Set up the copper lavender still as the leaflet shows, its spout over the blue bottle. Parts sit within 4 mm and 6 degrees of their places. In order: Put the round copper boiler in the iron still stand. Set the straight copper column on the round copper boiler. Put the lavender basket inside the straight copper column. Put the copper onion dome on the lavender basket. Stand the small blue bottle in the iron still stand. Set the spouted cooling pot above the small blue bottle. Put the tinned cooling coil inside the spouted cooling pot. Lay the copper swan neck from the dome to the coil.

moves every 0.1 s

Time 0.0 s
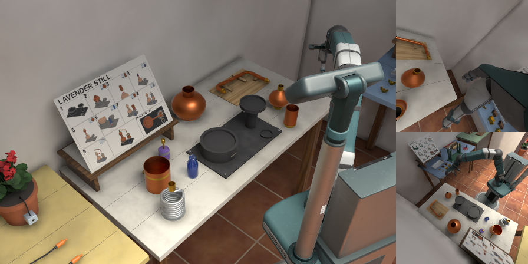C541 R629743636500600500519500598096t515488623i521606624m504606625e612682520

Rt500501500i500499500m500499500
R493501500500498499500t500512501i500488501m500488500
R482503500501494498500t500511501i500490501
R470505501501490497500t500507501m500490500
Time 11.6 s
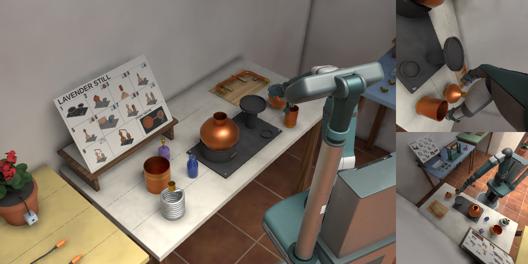C541 R590774617541582540429500571078t515501624i521593626m504593626e601676505

R534524518500508500500
R523521512500505500500
R512513506
hold
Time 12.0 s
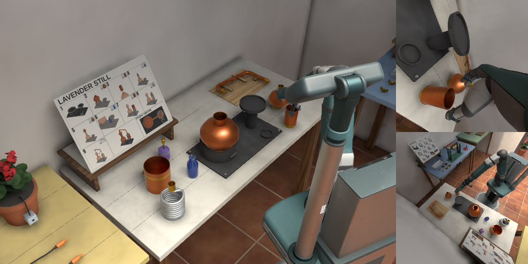C541 R598781621543582538434500575078t515501624i521593626m504593626e602679514

R502500500
hold
hold
hold
R502509502500501500500t500504500i500499500
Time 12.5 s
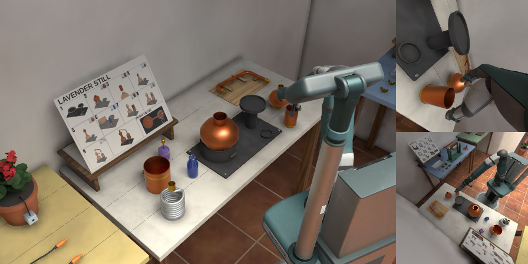C541 R599781621543582538434500575078t515501624i521593626m504593626e602679514

R505518504t501515501i499492501m500496500
R506522505500501500500t500505500i500498500m500498499
R505521504500501500500t501515499i500490500m500494499
R505519504500501500500t500495499i500501499m500499500
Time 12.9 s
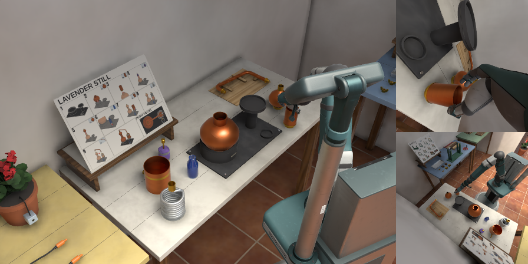C541 R601789623544582537435500576063t515511625i521588626m504589625e602682520

R504516504500501500500
R503509502t499490500
R501503500t500495500
Rt500498500
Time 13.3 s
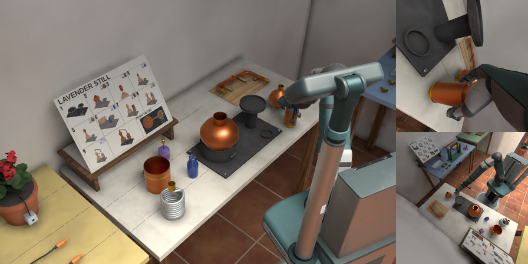C541 R602793624544582537436500577070t515504624i521589625m504589625e603684524

hold
Rt500506500i500494500m500495500
hold
Rt500506500i500494500m500495500
Rt500505500i500495500m500495500
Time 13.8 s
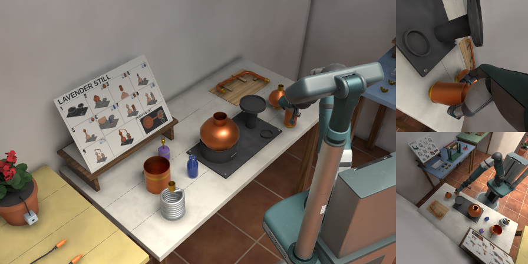C541 R602793624544582537436500577060t515509624i521584625m504584625e603684524

Rt500505500i500495500m500495500
Rt500504500i500495500m500495500
Rt500499500i501500500m500495500
Rt500505500i500497500m500498500
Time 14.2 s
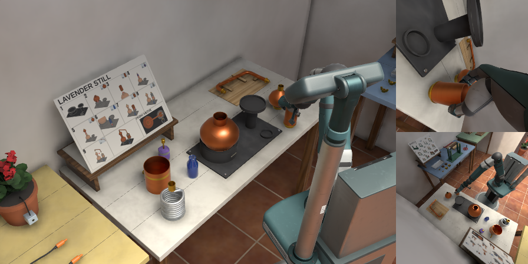C541 R602793624544582537436500577054t515511624i521581625m504579626e603684524

Rt501520498i500488499m500495499
Rt502533493i499480496m500491497
Rt503536491i499477495m500488497
Rt503536490i499475494m500486496
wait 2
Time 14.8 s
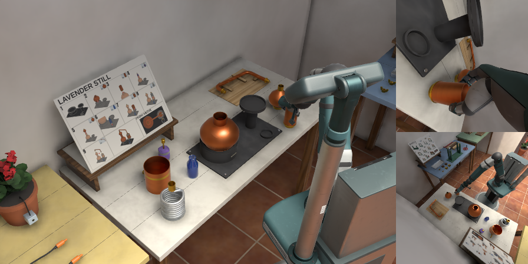C541 R602793624544582537436500577049t515515624i521579625m503578625e603684524

R499498499m501487497
R496489496
R493480492500499500500
R487472484500497500500
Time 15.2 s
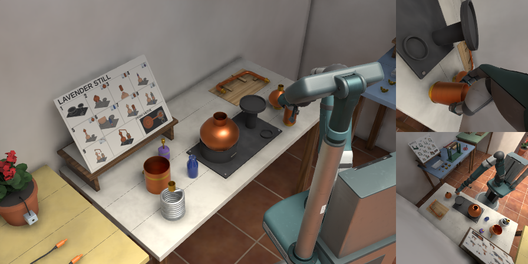C541 R600788621543582537435500576049t515515624i521579625m504578625e602682520

R481469478500496500500
R475466473500494500500
R472466470500493500500
R469466469500492500500
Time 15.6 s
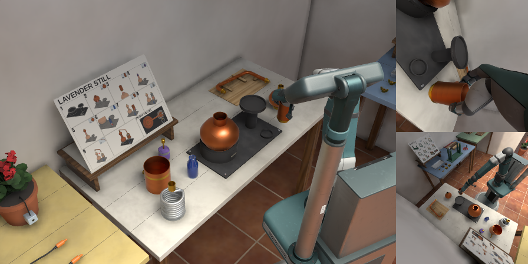C541 R589774610540582541428500570049t515515624i521579625m504578625e602675503

R467466470500492500500
R465466472500491500500
R463467473499490500500
R460468474499490500500
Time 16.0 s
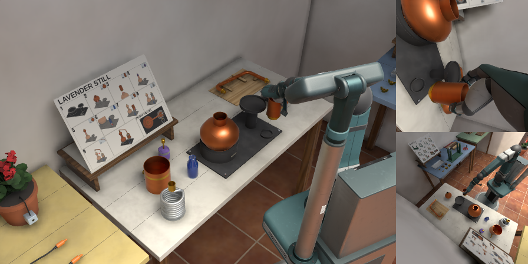C541 R575760599534582546419500559049t515515624i521579625m504578625e603673487

R458468476500489501500
R457469478500489500500
R455471480499488500500
R452473482499488500500
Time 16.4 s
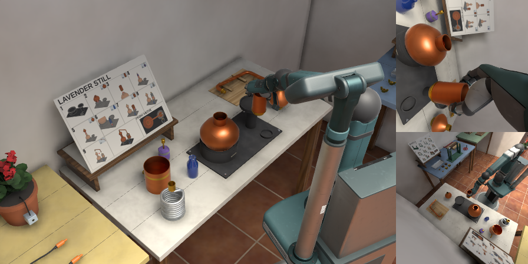C541 R557747590526582551411501545049t515515624i521579625m504578625e606673478

R450475483500488501500
R449479484500488501500
R447483484500488500500
R446488485500488500500
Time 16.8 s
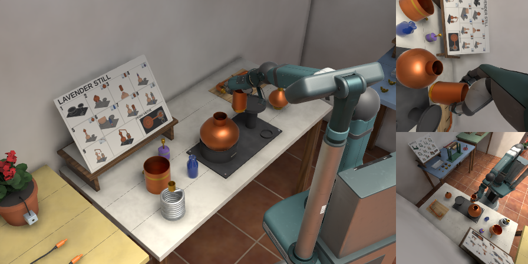C541 R536739584517582555404500529049t515515624i521579625m504578625e606673480

R449493486500489501500
R458500488500492501500
R470505491500494500500
R483504495
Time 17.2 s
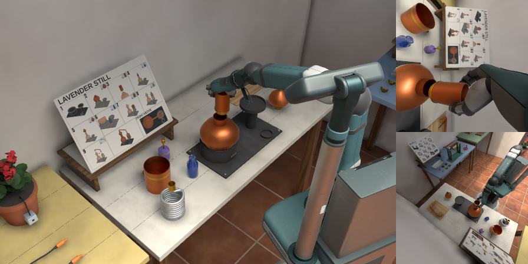C541 R521739581511582556402501519049t515515624i521579625m504578625e602673485

hold
R497500498500500501500
hold
hold
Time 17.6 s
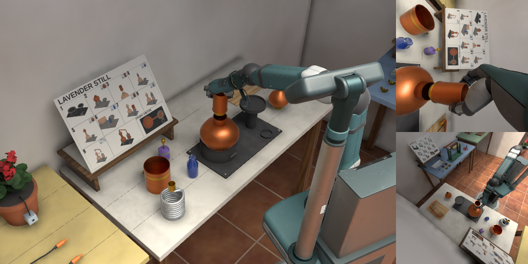C541 R520740581510582556402500518049t515515624i521579625m504578625e601673485

R501505500
R502510500
R501511500
R501509500499500500500
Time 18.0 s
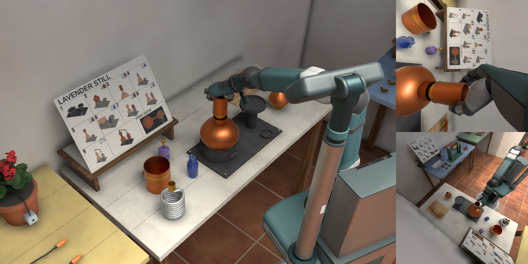C541 R520743581510582556402500519049t515515624i521579625m504578625e601673486

R501509499
R500508500
R500507500
R500507500
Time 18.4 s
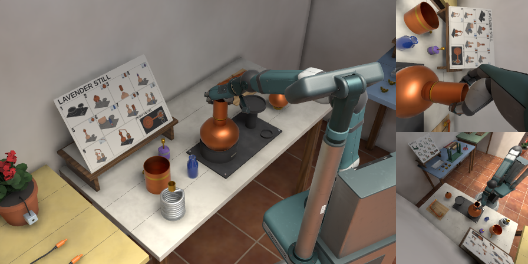C541 R520747581511582556402500519049t515515624i521579625m504578625e600673487

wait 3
R500501500t502519497i499487498m500493499
Rt499500500i500499500m500499500
Rt500498500i500502500m500502500
Rt500496500i500504500m500504500
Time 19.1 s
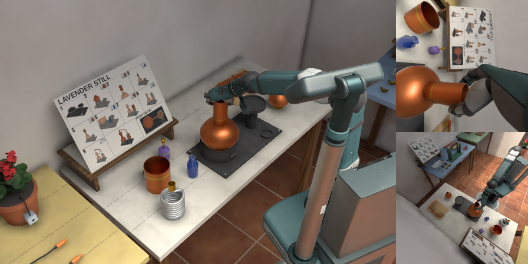C541 R520748580511582556402500519054t514512624i521581625m504580626e600673487

Rt501490500i500510500m500510500
R500498499t501487500i500513500m500513500
R499489496t500492500i500507500m500508500
R497479491498500501500t500498500
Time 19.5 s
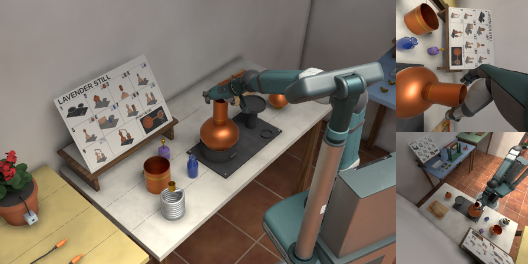C541 R520745579510583555402500519076t515501625i521592625m504592626e600673486

R490476482495501503500m500499500
R481479474491503505500t500502500i500499500
R468494474486505506500
R457510479483508507500
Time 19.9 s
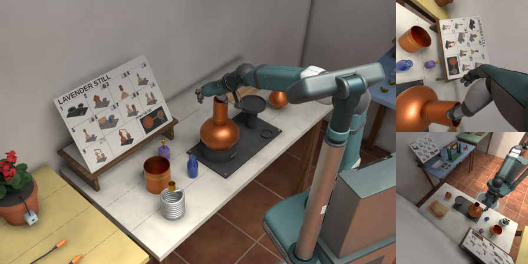C541 R510740569507591541403496525074t515503625i521591625m504591626e601673485

R450522489484509506500
R450526497486509505500
R450529502487509504500
R450531504488509504500
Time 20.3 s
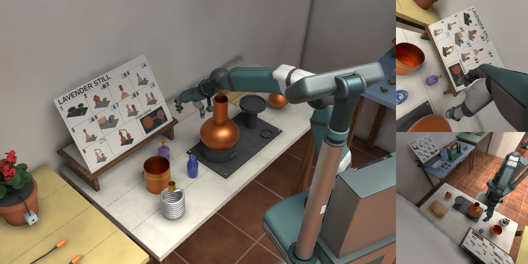C541 R490751568505598521408496538073t515503625i521591625m504591626e585676497

R450531506489509504500
R452532507490509504500
R454533507491508503500
R458534506492507503500
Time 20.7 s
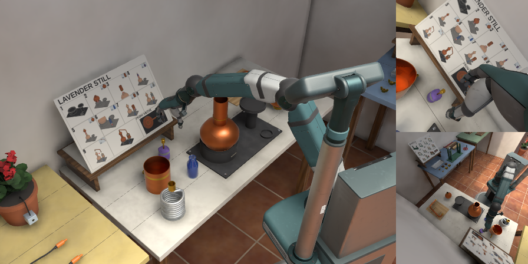C541 R470765571503600505413500550073t515503625i521591625m504591626e567686508

R470531505495505502500
R483526503497503502500
R493515501
R498506500
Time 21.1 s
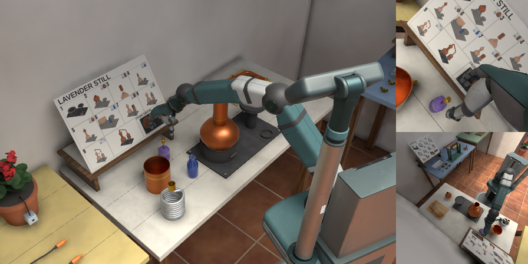C541 R463774572501600501416500554073t515503625i521591625m504591626e559693512

hold
hold
R501509501500500500500t500505500i500494500m500494500
R501519501t500511500i500488500m500488500
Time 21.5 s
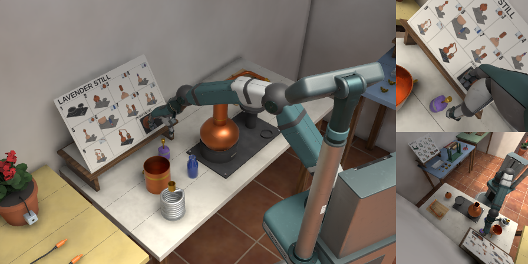C541 R463776572501600501416500554068t515505625i521588625m504588626e558693513

R501524501t500511500i500488500m500488500
R501523500t500510500i500488500m500488500
R501521500t500510500i500488500m500488500
R500517500t500509500i500495500m500494500
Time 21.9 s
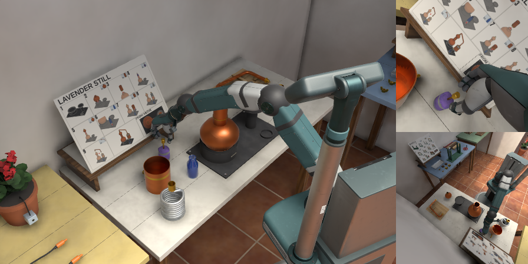C541 R464786572501600501416500554039t515518625i521572625m504572626e556696514

R500510500t500508500i500495500m500495500
Rt500506499i500494499m500495499
Rt500503500i500498500m500498500
R500500500t500508498i500495499m500497499
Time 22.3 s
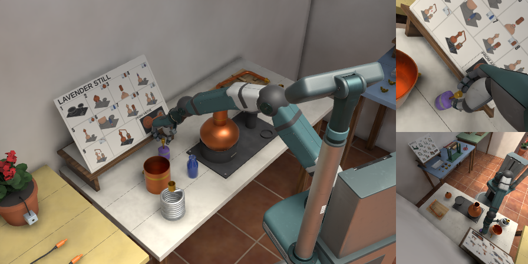C541 R464787572501600501416500554028t515525624i521568625m504568625e555696515

Rt500504500i500496500m500495500
Rt500503500
Rt500501501i500497501m500495500
Rt500503500i500497500m500495500
